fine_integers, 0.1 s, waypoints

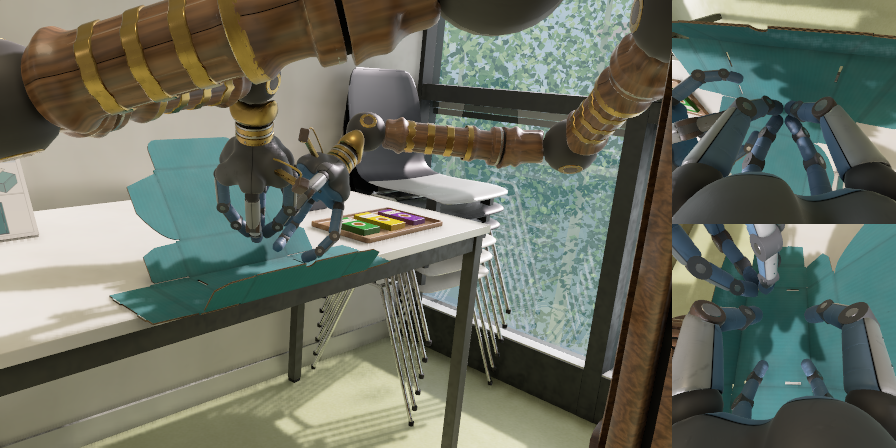R 660 -53 825, 0 79 -62, 71 -44 -55, 103, tips 0 -53 179, 52 0 179, -12 70 181, -70 16 180. L 621 38 846, 27 -28 -92, -66 65 -39, 10, tips 0 15 178, 15 0 178, 0 -15 178, -15 0 178. Base. Camera -200 715 1128, 66 -71 -24, -72 -69 6
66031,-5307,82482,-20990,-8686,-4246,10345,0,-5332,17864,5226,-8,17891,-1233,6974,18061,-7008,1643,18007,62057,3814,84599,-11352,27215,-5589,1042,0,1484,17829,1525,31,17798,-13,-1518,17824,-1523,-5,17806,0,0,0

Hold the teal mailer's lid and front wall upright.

66196,-10931,86169,-20933,-8700,-4166,12887,0,-7602,17867,7580,-8,17896,3,7623,17882,-7635,202,17893,63272,2479,81526,-11180,26947,-5427,0,0,1141,17641,936,32,17510,-13,-889,17525,-876,2,17525,-28,3,5
